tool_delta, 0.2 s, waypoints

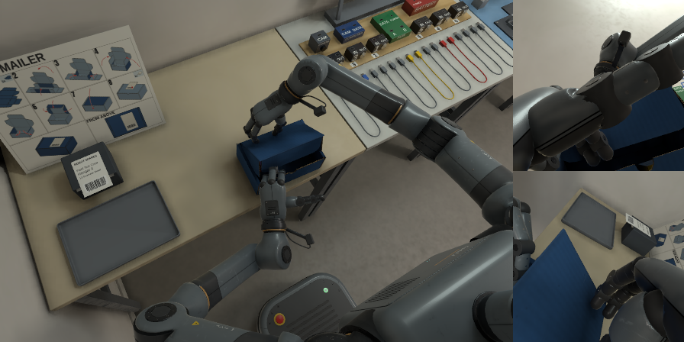R 83 823 497, 1 100 -7, -95 -2 -33, 42, tips 16 18 123, 26 76 124, 6 76 125, -13 40 66. L 124 848 388, 15 45 88, 26 84 -47, 15, tips 125 -19 41, 24 -48 123, 6 -52 125, -14 -43 56. Base. Camera 1791, 6 90 42, 100 -7 0

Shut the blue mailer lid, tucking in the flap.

R551500482500498500501t502500500i500500501r500500500 L500499501t500500500i500500500m500499501r500500500 B500500500
